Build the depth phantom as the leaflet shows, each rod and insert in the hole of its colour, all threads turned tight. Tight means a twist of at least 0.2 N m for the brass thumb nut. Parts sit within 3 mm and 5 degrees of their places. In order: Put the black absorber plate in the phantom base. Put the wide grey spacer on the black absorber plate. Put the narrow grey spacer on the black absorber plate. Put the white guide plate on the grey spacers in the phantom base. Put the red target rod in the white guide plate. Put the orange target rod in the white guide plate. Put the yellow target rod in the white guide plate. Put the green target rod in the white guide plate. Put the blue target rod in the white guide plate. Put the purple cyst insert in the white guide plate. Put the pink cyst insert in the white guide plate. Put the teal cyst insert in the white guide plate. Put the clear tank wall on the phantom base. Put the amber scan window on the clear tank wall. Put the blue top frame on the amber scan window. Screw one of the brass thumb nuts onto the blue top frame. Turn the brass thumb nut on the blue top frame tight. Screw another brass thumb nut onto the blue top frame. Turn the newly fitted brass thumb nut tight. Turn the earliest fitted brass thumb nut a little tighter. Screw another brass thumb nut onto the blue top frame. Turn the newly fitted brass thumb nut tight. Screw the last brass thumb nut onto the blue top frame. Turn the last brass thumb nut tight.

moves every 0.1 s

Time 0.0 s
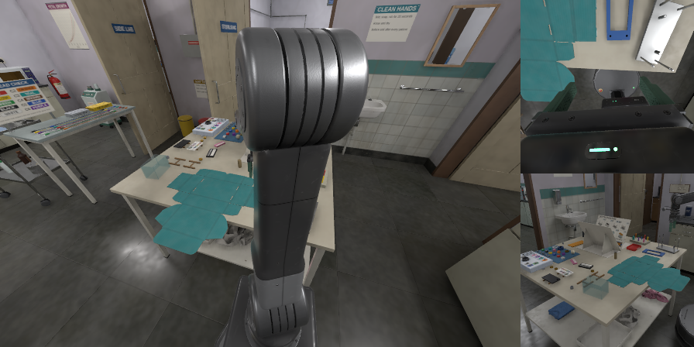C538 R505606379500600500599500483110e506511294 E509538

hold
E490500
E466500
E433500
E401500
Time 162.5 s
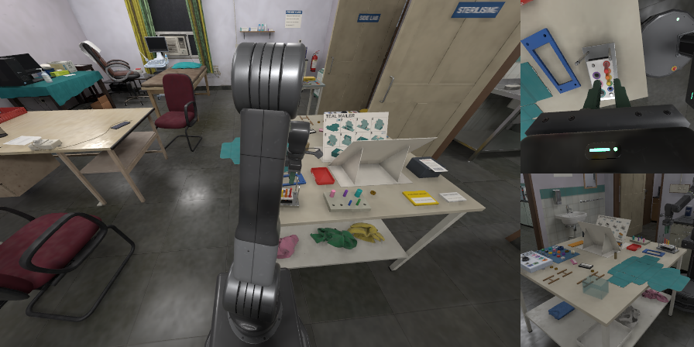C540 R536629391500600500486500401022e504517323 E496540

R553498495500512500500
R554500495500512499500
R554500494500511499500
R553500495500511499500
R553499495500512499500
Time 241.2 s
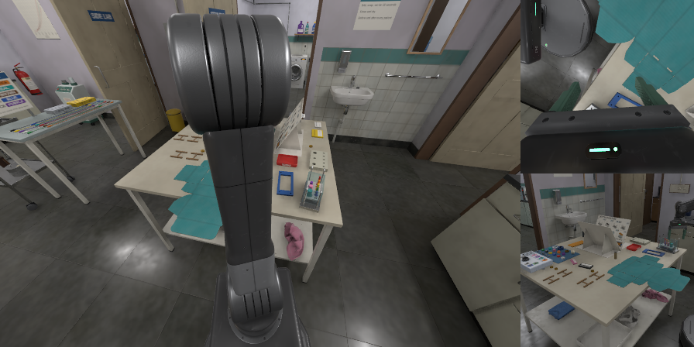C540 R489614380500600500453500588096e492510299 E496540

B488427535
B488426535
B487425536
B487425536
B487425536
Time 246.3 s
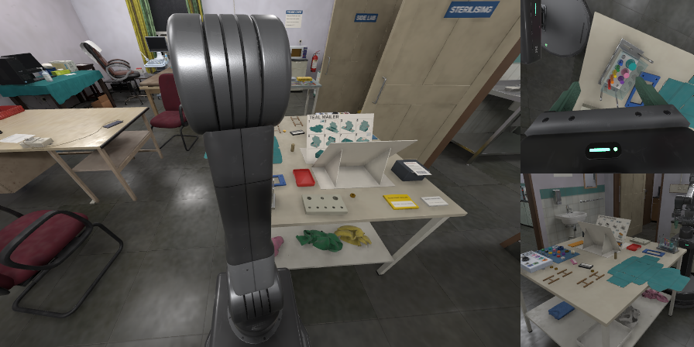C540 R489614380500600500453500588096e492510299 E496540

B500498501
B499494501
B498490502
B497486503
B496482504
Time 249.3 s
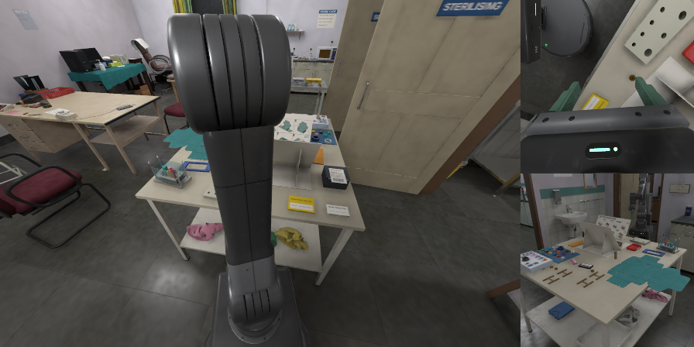C540 R489614380500600500453500588096e488510300 E496540

B484425517
B485425517
B485426517
B485427517
B484428517
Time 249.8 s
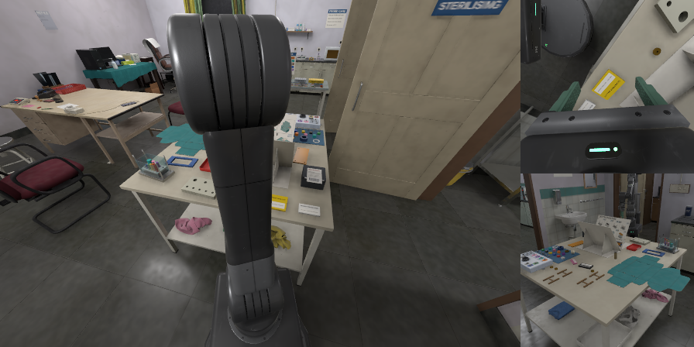C540 R489614380500600500453500588096e488510300 E496540

B485429516
B485431516
B486433515
B486434515
B486436514
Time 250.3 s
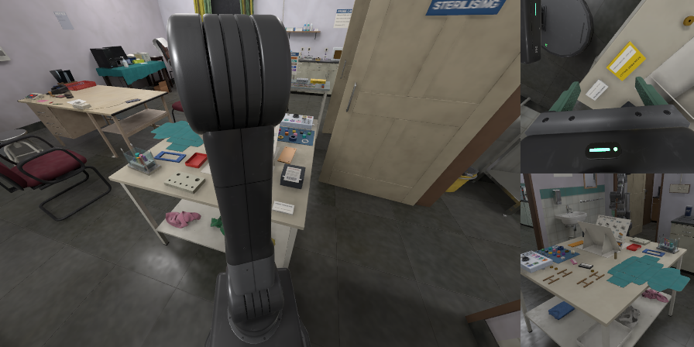C540 R489614380500600500453500588096e492510299 E496540

B487439514
B488442513
B488444513
B488447512
B489450512
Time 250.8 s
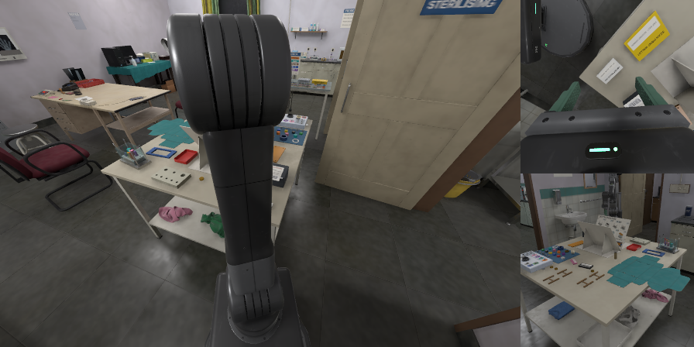C540 R489614380500600500453500588096e489510300 E496540

B490453511
B491457510
B491460509
B492464508
B493467507
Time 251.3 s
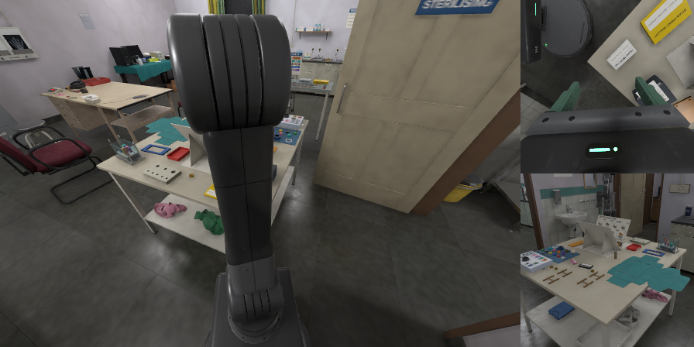C540 R489614380500600500453500588096e491510299 E496540

B494471507
B494475506
B495479505
B496483504
B497487503
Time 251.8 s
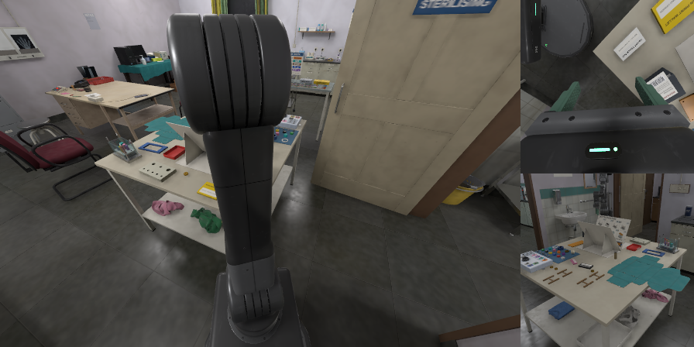C540 R489614380500600500453500588096e491510299 E496540

B498491502
B499495501
B500497501
B501495504
B503489510
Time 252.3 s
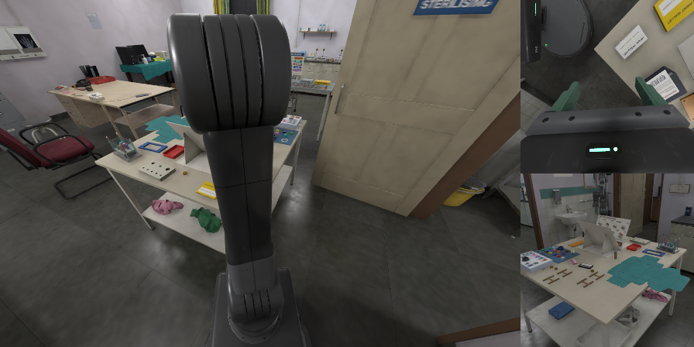C540 R490614380500600500453500588096e492510299 E496540

B506482516
B508476522
B510470528
B511465533
B513459537
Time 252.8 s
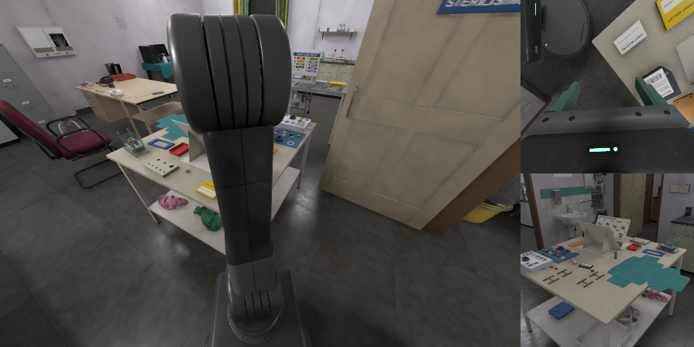C540 R489614380500600500453500588096e490510299 E496540

B515454542
B517450546
B519446550
B521442554
B522438557
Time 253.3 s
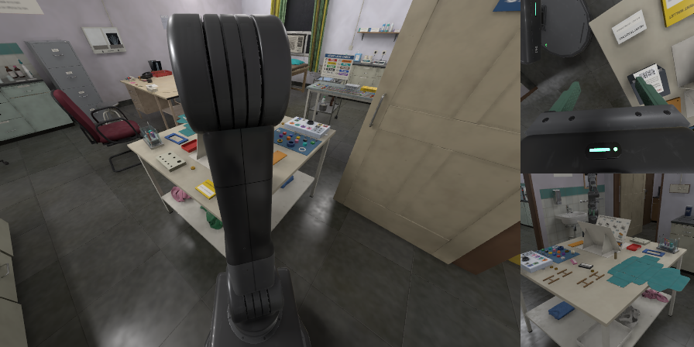C540 R489614380500600500453500588096e489510298 E496540

B523436559
B523434562
B524432564
B525430564
B525430565
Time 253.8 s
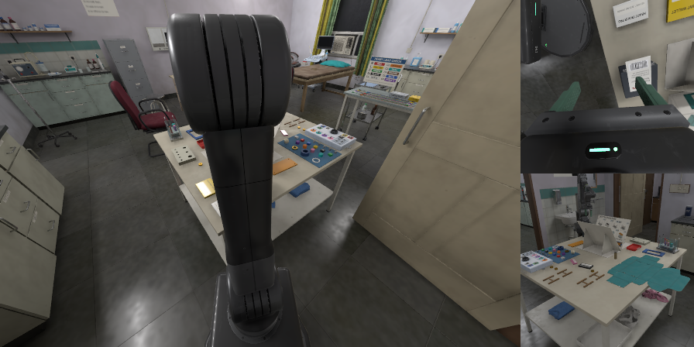C540 R489614380500600500453500588096e488510298 E496540

B525430565
B525430565
B525431563
B524433562
B523435560
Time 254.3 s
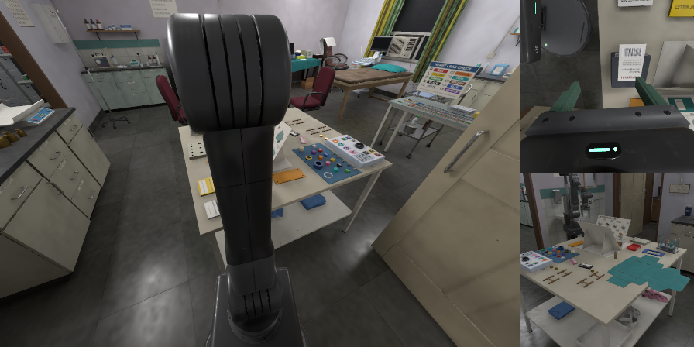C540 R489614380500600500453500588096e488510298 E496540

B522438558
B521441555
B519445551
B517449547
B516453543
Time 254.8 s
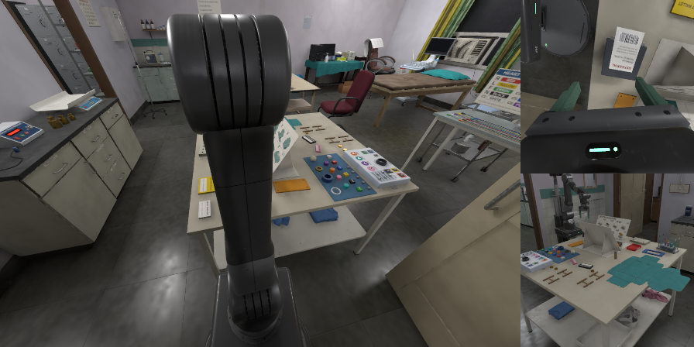C540 R489614380500600500453500588096e489510298 E496540

B514458539
B512463534
B510469528
B508475523
B506481518
